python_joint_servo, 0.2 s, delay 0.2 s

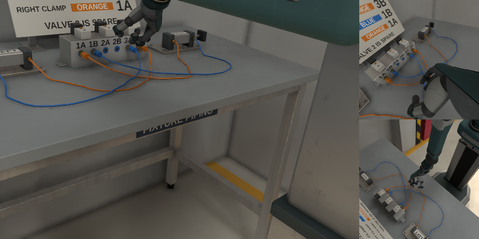R joints 10 53 122 -26 84, 549 -53 110, 46 53 -72, 23 -85 -48, 21, tips 17 21 106, 17 72 108, 7 43 74. Torso joints 818. Camera -226 462 358, 66 -62 -43, -65 -76 9
arm.servo_j([0.179, 0.923, 2.133, -0.455, 1.472])
arm.gripper.move(0.021)
arm.move_thumb(0.017, 0.021, 0.106)
arm.move_index(0.017, 0.072, 0.108)
arm.move_middle(0.007, 0.043, 0.074)
torso.move(0.818)

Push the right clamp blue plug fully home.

finish()
